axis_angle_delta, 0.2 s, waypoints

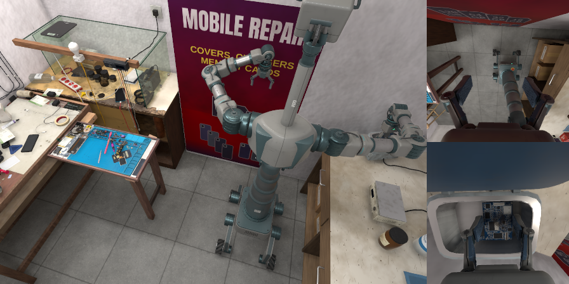R 378 -619 905, -22 -10 -97, -39 92 0, 59. L 428 147 1108, 0 0 -100, 0 -100 0, 96. Base. Camera -787 104 2044, 61 16 -78, 27 -96 1

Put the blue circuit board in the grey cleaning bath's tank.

right position: 0.0 0.1 -0.2; rotation: 0.80 0.29 0.53 0.3; gripper: 5.5
left position: 0.0 0.1 0.0; rotation: -0.39 0.89 0.23 0.3
base: 0.0 0.0 0.0
